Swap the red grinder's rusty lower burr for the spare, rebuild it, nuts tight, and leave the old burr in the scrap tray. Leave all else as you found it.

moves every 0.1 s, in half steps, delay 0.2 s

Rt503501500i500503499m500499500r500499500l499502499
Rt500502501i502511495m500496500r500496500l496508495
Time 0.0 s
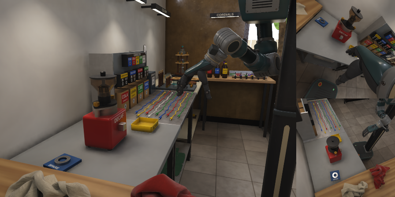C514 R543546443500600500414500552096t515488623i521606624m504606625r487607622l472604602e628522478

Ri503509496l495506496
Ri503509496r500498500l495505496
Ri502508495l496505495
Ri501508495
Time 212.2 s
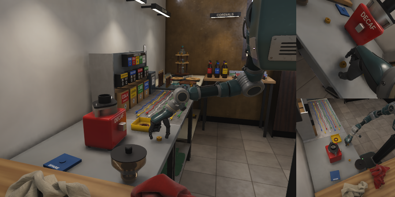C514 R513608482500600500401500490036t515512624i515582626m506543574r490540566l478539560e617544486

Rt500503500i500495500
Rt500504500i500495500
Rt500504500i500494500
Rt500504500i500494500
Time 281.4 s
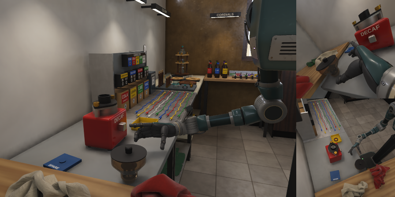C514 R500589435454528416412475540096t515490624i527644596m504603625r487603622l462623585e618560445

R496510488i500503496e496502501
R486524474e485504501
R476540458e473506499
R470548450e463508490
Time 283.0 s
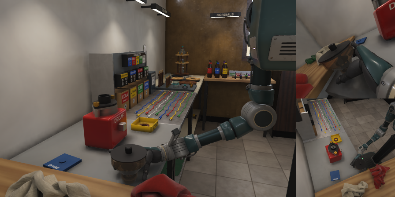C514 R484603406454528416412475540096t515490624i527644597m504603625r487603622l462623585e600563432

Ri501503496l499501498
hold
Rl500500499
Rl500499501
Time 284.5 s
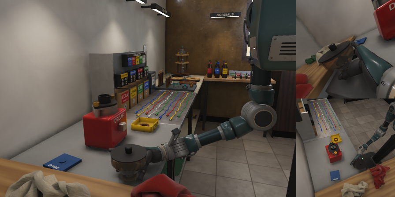C514 R484602407454528416412475540096t512504626i527646594m503589626r486588624l461623585e600563432

Rt501502500m500493500r501491499
Rt500504500m500493500r501491499
Rt500505500m500493500r501491498
Rt501506500m501493499r501493499
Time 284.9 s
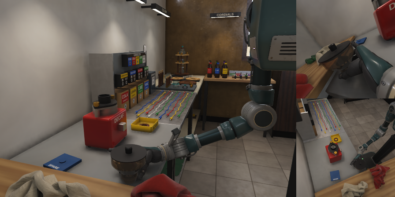C514 R484602407454528416412475540093t512506627i527646594m504582626r487578624l461623585e600563432

Rt501508500m501492499r500491498
Rt501511499m501492498r500491498
Rt498512499m500492498r500491498
Rt497512499r501491498
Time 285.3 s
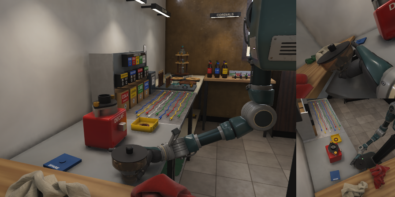C514 R484602407454528416412475540088t513508626i527646594m504576626r487570622l461623585e600563432

Rm500494499
Rt497513500
hold
hold
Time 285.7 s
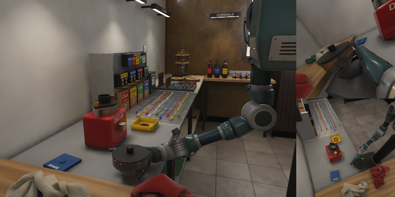C514 R484602407454528416412475540089t512506626i527646594m504574626r487568622l461623585e600563432

R501480498
R500456500500498500500
R497428501500494500500
R496410505500490500500e513496580
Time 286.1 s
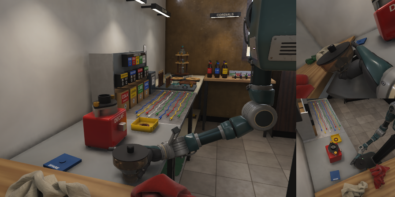C514 R484598407454528416412475540089t512506626i527646594m504574626r487568622l461623585e602563434

R493398515499488502500
R488396523499488502500
R483398532500488500500
R480402542500490500500
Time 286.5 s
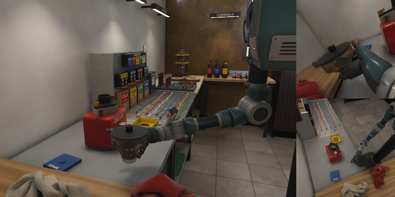C514 R482579410461528412409475533089t512506626i527646594m504573626r487568622l461623585e603561453

R476410553
R473418561500498500500e467462584
R469426568e467462571
R466436575500502500500e471468556
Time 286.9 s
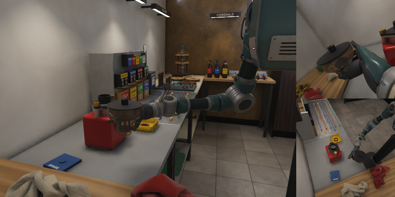C514 R477560421465528411407475529089t512506626i527646594m504573626r487568622l461623585e596554473

R464446581500506500500
R462454586500508500500
R462460588500508500500
R461464590500510500500
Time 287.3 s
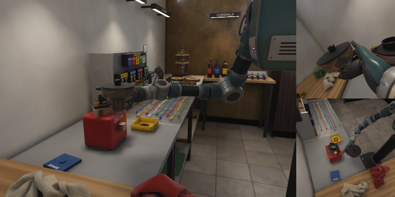C514 R471550436463529412408475531089t512506626i527646594m504573626r487568622l461623585e592549482

R459470590500512500500
R461472590502514501500
R461476590502518501500
R464480589500522500500
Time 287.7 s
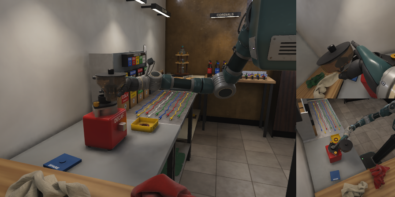C514 R461542458455529415411475539089t512506626i527646594m504573626r487568622l461623585e585544488

R465486583500528500500e485480518
R469494574500532500500
R478504552503534499500
R488514528501532498500e508492513
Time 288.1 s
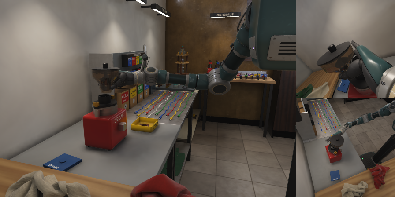C514 R453540475442529424418475552089t512506626i527646594m504573626r487568622l461623585e582541490

R497510508499524502500e508512490
R501508498499516502500e505524474
R501502496e502516482
hold
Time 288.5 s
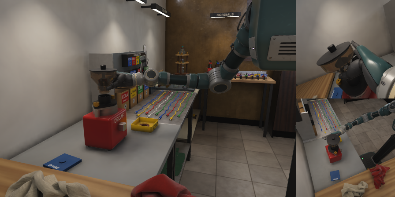C514 R450542481428529437431475568089t512506626i527646594m504573626r487568622l461623585e583541490

hold
hold
hold
hold
